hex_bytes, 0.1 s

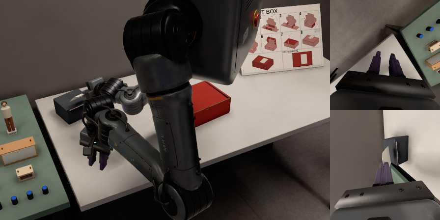R -304 879 1325, -58 47 66, 31 88 -36, 0. L -211 869 930, -13 99 6, -92 -14 37, 26. Base. Camera 1045, -1 59 81, 100 1 0

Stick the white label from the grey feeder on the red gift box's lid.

800800800800800800FED800800800800800800B898077CB7C6
